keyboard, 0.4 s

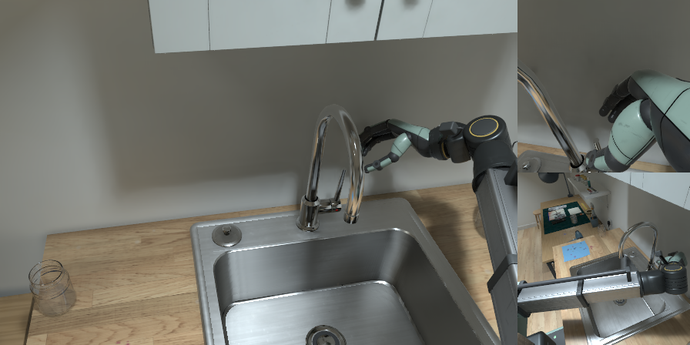R 236 571 757, -76 64 -8, -21 -12 97, 49, tips 15 14 124, 21 79 125, 4 78 125, -12 76 122. Camera 772, 2 63 77, 100 -3 0

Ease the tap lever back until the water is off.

> d21 r24 s46 i3 z10 thumb 0 -1 0 index 0 2 0 middle 0 2 0 ring 0 3 0
